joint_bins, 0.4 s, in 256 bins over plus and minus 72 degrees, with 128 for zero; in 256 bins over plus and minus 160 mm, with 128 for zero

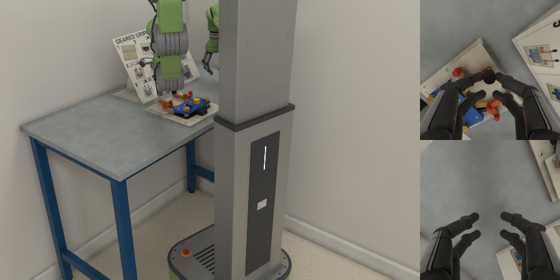R joints 12 -32 69 66 134 129 50, 422 -268 91, 0 1 -100, 33 95 1, 37, tips 18 -26 147, 18 26 147, -18 26 146, -18 -26 147. L joints -26 -4 18 100 115 155 -62, 395 39 80, -3 -1 -100, 92 -39 -3, 17, tips 19 16 147, 18 -18 147, -18 -14 145, -18 13 145. Torso joints 827. Base. Camera -1074 956 776, 69 -55 -48, -62 -78 -1

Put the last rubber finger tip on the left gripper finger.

128 128 128 128 128 128 128 74 128 128 128 128 128 128 128 128 128 128 128 128 128 128 127 129 130 126 129 5 128 128 128 128 128 128 128 128 128 128 128 128 128 128 128 128
